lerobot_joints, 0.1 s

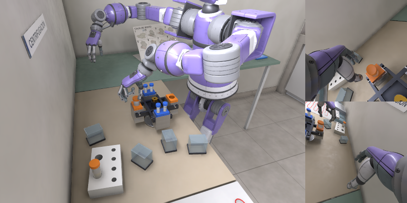R joints 118 89 -108 94 114 -60 -42, 409 -432 253, 0 0 -100, 76 64 0, 81, tips 15 -1 125, 24 95 126, 6 95 125, -10 40 66. L joints 102 27 -104 119 48 -67 77, 411 -28 193, 0 2 -100, -89 45 1, 44, tips 15 -17 125, 24 -77 125, 6 -77 125, -10 -41 60. Torso joints 526. Base. Camera 733 610 657, -46 -68 -56, -83 56 0
{"right_j1.pos": 117.7, "right_j2.pos": 89.3, "right_j3.pos": -107.6, "right_j4.pos": 93.8, "right_j5.pos": 114.0, "right_j6.pos": -60.2, "right_j7.pos": -42.2, "right_grip.pos": 85, "right_thumb_x.pos": 14.9, "right_thumb_y.pos": -1.4, "right_thumb_z.pos": 124.5, "right_index_x.pos": 23.8, "right_index_y.pos": 94.7, "right_index_z.pos": 125.8, "right_middle_x.pos": 6.4, "right_middle_y.pos": 95.2, "right_middle_z.pos": 125.0, "right_ring_x.pos": -9.7, "right_ring_y.pos": 40.2, "right_ring_z.pos": 65.8, "left_j1.pos": 102.2, "left_j2.pos": 27.4, "left_j3.pos": -103.6, "left_j4.pos": 119.4, "left_j5.pos": 48.2, "left_j6.pos": -66.9, "left_j7.pos": 76.9, "left_grip.pos": 46, "left_thumb_x.pos": 14.8, "left_thumb_y.pos": -17.4, "left_thumb_z.pos": 124.6, "left_index_x.pos": 24.1, "left_index_y.pos": -76.9, "left_index_z.pos": 125.1, "left_middle_x.pos": 6.4, "left_middle_y.pos": -76.6, "left_middle_z.pos": 125.5, "left_ring_x.pos": -10.1, "left_ring_y.pos": -41.4, "left_ring_z.pos": 60.1, "t1.pos": 526.0, "forward.pos": 0.0, "left.pos": 0.0, "turn_left.pos": 0.0}

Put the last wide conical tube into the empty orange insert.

{"right_j1.pos": 117.7, "right_j2.pos": 89.3, "right_j3.pos": -107.6, "right_j4.pos": 93.7, "right_j5.pos": 114.0, "right_j6.pos": -60.2, "right_j7.pos": -42.3, "right_grip.pos": 85, "right_thumb_x.pos": 15.0, "right_thumb_y.pos": -1.0, "right_thumb_z.pos": 124.1, "right_index_x.pos": 23.8, "right_index_y.pos": 94.9, "right_index_z.pos": 125.8, "right_middle_x.pos": 6.4, "right_middle_y.pos": 95.0, "right_middle_z.pos": 125.0, "right_ring_x.pos": -9.8, "right_ring_y.pos": 40.2, "right_ring_z.pos": 65.9, "left_j1.pos": 102.1, "left_j2.pos": 30.8, "left_j3.pos": -103.9, "left_j4.pos": 113.2, "left_j5.pos": 49.9, "left_j6.pos": -63.4, "left_j7.pos": 72.8, "left_grip.pos": 47, "left_thumb_x.pos": 14.9, "left_thumb_y.pos": -16.8, "left_thumb_z.pos": 124.6, "left_index_x.pos": 24.1, "left_index_y.pos": -76.9, "left_index_z.pos": 125.1, "left_middle_x.pos": 6.4, "left_middle_y.pos": -76.4, "left_middle_z.pos": 125.4, "left_ring_x.pos": -10.1, "left_ring_y.pos": -40.2, "left_ring_z.pos": 64.4, "t1.pos": 526.0, "forward.pos": -0.1, "left.pos": 0.0, "turn_left.pos": 0.0}
